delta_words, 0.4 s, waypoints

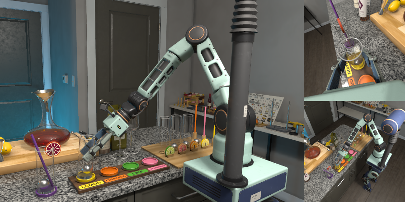R -241 357 938, -68 67 -30, -41 -1 91, 57. Base. Camera 1397, 0 16 99, 100 -2 0

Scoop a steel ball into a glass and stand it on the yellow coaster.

R left 4 down 5 near 3 tipaway 1 tipright 2 close 10 B500500500
